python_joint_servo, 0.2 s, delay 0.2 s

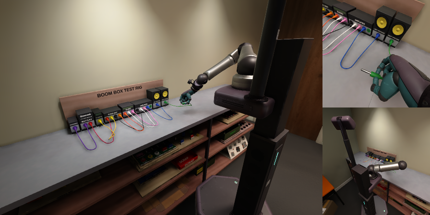R joints 58 78 60 123 50 -32 -88, 459 70 90, -14 34 -93, 99 8 -12, 1, tips 18 35 105, 18 57 107, 6 46 62, -10 43 55, -22 42 50. Torso joints 805. Base. Camera -317 828 515, 76 -53 -38, -58 -81 -3
arm.servo_j([1.009, 1.359, 1.050, 2.147, 0.870, -0.551, -1.535])
arm.gripper.move(0.001)
arm.move_thumb(0.018, 0.035, 0.105)
arm.move_index(0.018, 0.057, 0.107)
arm.move_middle(0.006, 0.046, 0.062)
arm.move_ring(-0.010, 0.043, 0.055)
arm.move_little(-0.022, 0.042, 0.050)
torso.move(0.805)
base.move(0.000, 0.000, 0.000)

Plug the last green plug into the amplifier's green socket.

arm.servo_j([0.668, 1.451, 1.298, 2.080, 1.022, -1.207, -0.836])
arm.gripper.move(0.000)
arm.move_thumb(0.022, 0.062, 0.086)
arm.move_index(0.025, 0.033, 0.088)
arm.move_middle(0.006, 0.045, 0.063)
arm.move_ring(-0.011, 0.043, 0.055)
arm.move_little(-0.022, 0.042, 0.051)
torso.move(0.806)
